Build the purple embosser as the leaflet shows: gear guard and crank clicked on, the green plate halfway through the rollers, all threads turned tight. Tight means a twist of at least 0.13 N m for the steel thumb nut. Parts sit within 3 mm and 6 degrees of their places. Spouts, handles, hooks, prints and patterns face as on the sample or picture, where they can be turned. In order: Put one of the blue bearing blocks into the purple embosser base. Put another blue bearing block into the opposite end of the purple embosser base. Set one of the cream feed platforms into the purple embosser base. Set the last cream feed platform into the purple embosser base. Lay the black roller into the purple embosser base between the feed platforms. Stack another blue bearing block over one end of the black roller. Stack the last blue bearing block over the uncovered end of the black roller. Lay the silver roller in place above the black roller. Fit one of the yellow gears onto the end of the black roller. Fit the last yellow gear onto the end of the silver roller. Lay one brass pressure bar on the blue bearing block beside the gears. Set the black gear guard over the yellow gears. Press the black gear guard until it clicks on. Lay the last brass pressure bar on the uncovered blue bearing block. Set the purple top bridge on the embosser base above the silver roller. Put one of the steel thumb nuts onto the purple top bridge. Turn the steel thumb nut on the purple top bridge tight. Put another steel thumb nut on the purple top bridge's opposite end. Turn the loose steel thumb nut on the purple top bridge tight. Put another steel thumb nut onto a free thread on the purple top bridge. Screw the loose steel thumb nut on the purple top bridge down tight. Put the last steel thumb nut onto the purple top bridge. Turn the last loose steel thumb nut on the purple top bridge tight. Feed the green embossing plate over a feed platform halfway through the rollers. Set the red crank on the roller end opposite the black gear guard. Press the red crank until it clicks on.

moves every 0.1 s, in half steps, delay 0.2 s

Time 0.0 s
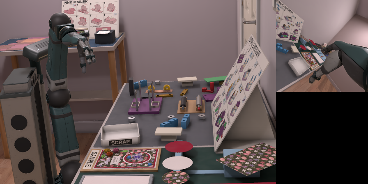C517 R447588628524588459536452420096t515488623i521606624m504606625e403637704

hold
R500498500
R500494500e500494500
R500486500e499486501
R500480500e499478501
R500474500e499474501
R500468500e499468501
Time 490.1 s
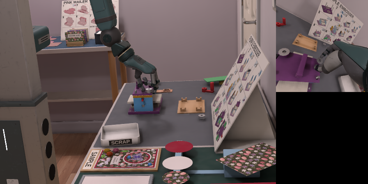C517 R497620650504599510590501457019t518522624i515570625m506543573e442484662

R502502507463446507500t496501500
R500504506469456504500t495501500
R500504506476468499500t496506500i500495500
R500504503484480499500t497506500
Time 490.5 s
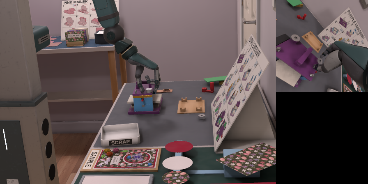C517 R497620651498599484600501495019t519523625i515570625m506544574e442483664

R500504503493490499500t498506500i500495500
R501504501t499506499i500495500
R500504500501502499500t500506500i500499500
R501502499506510500500t501506500
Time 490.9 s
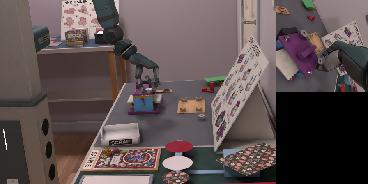C517 R497620651501597475600501507012t515527625i515566626m506544574e443484665

R501502496513518501500t501509497i501490497m500500499
R501502496518526498500t503518493i503479493m500500497
R501502496523532497500t504528489i505470488
R501502496525536496500t505528489m500500497
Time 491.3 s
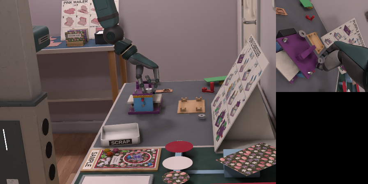C517 R497620650498598481600501499009t514530625i515564625m506544574e442483664

R498502496527538495500m500500497
R498502496525538494500t508528489m500500497
R497502494525538491500m500500497
R496502496522536491500
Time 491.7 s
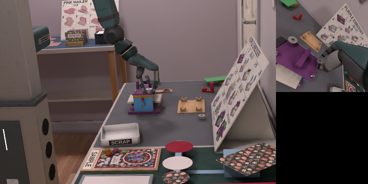C517 R497620650499600497597501476007t510531624i516562625m507544570e442484663

R496502496520530491500t512527490i504474489m500500497
R497502497515524493500
R496502499511518494500
R496502499506510497500t515527490m500500497
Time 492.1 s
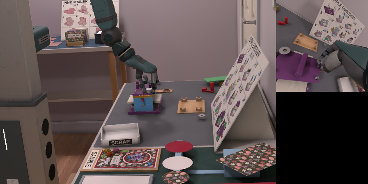C517 R497620650506599513588501452006t508532623i516561625m507544567e442484661

hold
hold
hold
R501500501t514525490m500501499
